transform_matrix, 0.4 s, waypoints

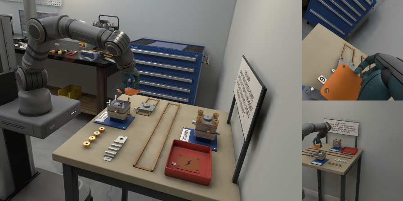R 515 4 120, -6 -2 -100, 33 94 -4, 40, tips 12 4 97, 13 75 96, 5 38 53. Base. Camera 788 -735 420, -22 89 -39, 96 28 9
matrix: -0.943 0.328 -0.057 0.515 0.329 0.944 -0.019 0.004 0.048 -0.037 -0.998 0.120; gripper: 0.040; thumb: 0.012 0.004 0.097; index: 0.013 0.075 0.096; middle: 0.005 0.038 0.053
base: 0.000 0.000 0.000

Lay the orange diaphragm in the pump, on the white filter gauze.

matrix: -0.998 0.011 -0.068 0.493 0.012 1.000 -0.026 -0.038 0.068 -0.027 -0.997 0.108; gripper: 0.025; thumb: 0.013 0.012 0.096; index: 0.014 0.066 0.095
